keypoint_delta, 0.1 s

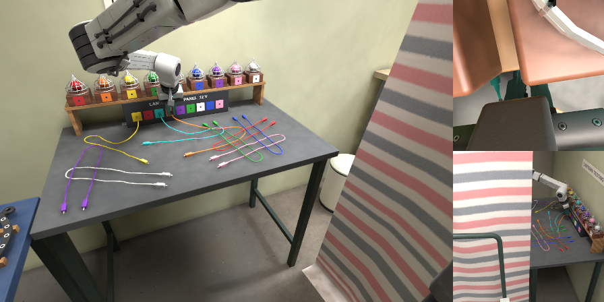R -233 432 934, -15 93 35, 92 0 38, 11. Base. Camera 1309, 1 56 83, 100 -1 0

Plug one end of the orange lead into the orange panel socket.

R501502498488497500508497509 B500500500
